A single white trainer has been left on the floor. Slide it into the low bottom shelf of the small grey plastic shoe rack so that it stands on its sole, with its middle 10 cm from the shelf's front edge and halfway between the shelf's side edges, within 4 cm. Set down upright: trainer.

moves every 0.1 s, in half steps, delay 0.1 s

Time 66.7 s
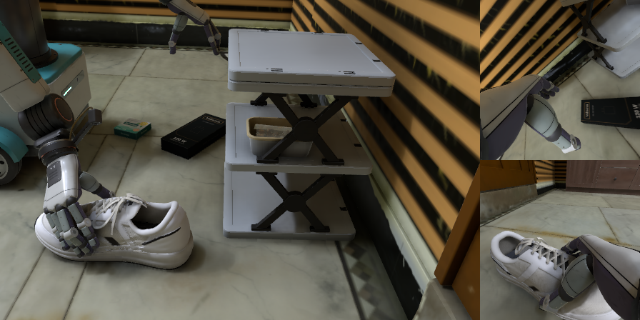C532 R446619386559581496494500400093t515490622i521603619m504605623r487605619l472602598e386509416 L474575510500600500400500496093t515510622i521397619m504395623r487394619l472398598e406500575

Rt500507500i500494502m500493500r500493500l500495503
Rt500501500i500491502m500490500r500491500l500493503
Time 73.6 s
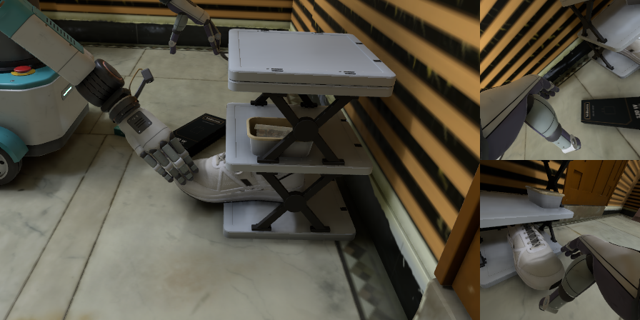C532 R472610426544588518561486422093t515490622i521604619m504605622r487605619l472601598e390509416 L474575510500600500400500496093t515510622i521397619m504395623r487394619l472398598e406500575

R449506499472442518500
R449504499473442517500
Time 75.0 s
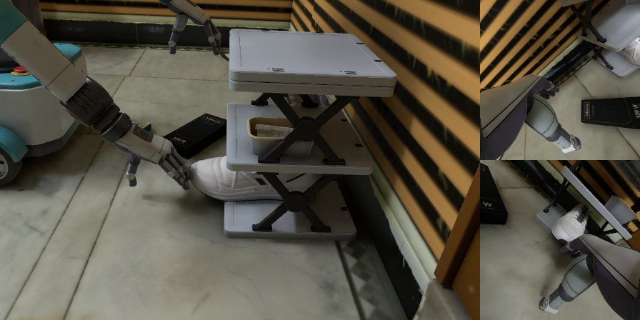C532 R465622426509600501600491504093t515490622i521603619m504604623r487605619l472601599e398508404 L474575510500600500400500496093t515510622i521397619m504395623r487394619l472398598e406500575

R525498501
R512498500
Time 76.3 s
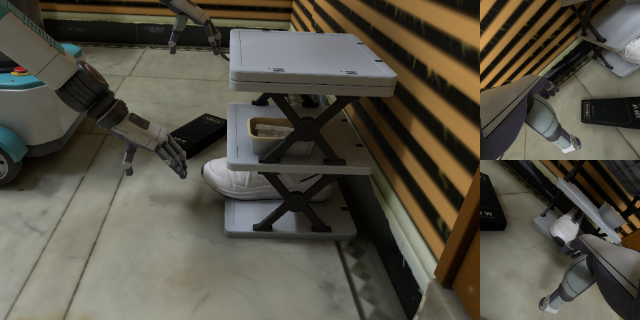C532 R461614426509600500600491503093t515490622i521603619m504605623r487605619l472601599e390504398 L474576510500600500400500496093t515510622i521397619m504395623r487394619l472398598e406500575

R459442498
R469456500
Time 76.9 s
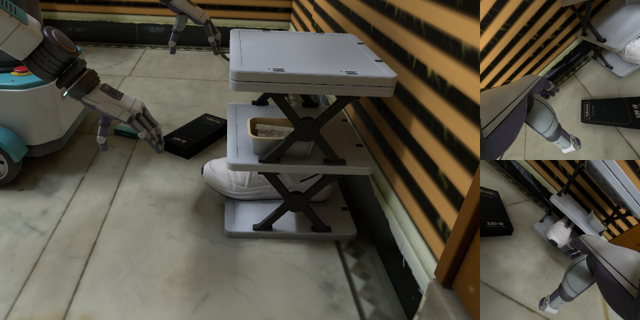C532 R451601425509600500600491503093t515490622i521603619m504605623r487605619l472601599e380495387 L474575510500600500400500496093t515510622i521397619m504395623r487394619l472398598e406500575

hold
hold
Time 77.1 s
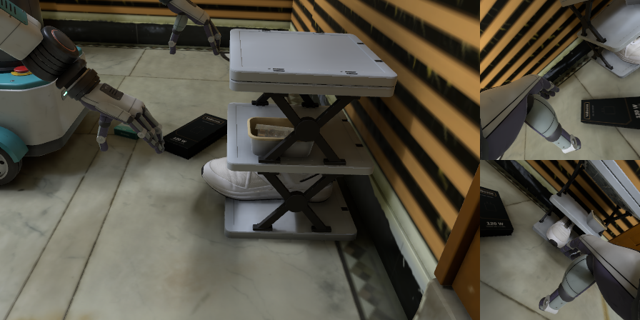C532 R451600425509600501600491503093t515490622i521603619m504605623r487605619l472601599e380495387 L474575510500600500400500496093t515510622i521397619m504395623r487394619l472398598e406500575

hold
hold
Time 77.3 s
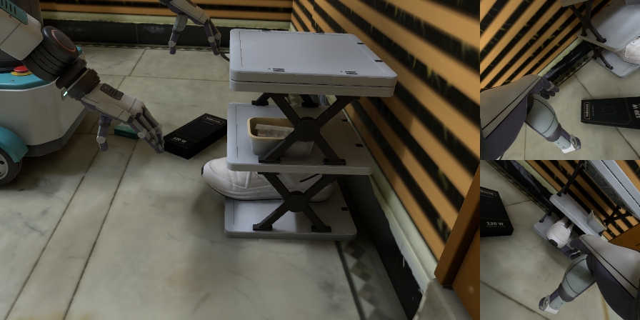C532 R451600425509600501600491503093t515490622i521603619m504605623r487605619l472601599e380495387 L474575510500600500400500496093t515510622i521397619m504395623r487394619l472398598e406500575

hold
hold
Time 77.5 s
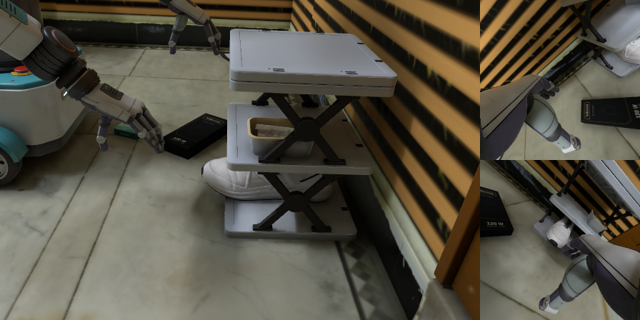C532 R451601425509600501600491503093t515490622i521603619m504605623r487605619l472601599e380495387 L474575510500600500400500496093t515510622i521397619m504395623r487394619l472398598e406500575

hold
hold
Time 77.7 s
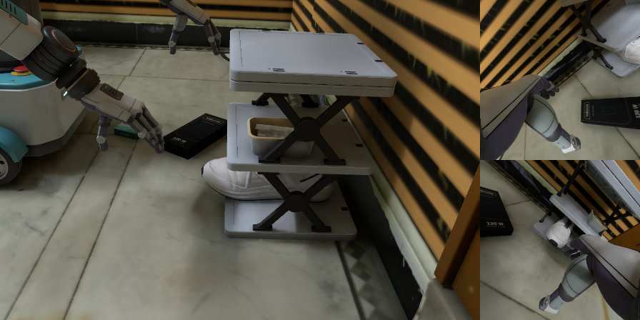C532 R451601425509600501600491503093t515490622i521603619m504605623r487605619l472601599e380495387 L474575510500600500400500496093t515510622i521397619m504395623r487394619l472398598e406500575

done
